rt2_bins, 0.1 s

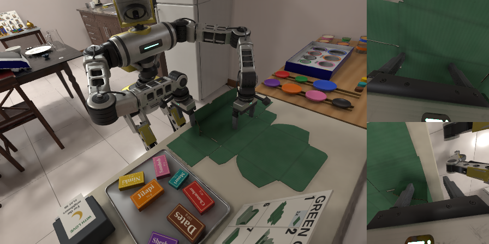R 329 -23 57, 0 10 -99, -100 2 0, 75. L 493 181 15, 1 0 -100, -2 -100 0, 110. Base. Camera 864 -435 604, -62 45 -64, 65 75 -10

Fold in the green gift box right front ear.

0 130 138 128 138 128 128 82 128 128 128 128 128 128 0 128 128 128
